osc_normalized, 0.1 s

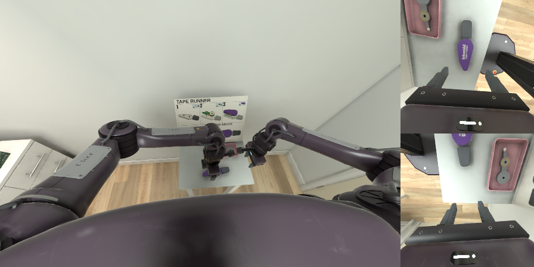R 358 -294 110, 0 0 -100, 100 9 0, 50. L 332 -81 114, 0 0 -100, -100 -8 0, 90. Base. Head -6 57. Camera 125 -10 790, 53 -5 -84, -10 -99 0

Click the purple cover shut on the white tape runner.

done
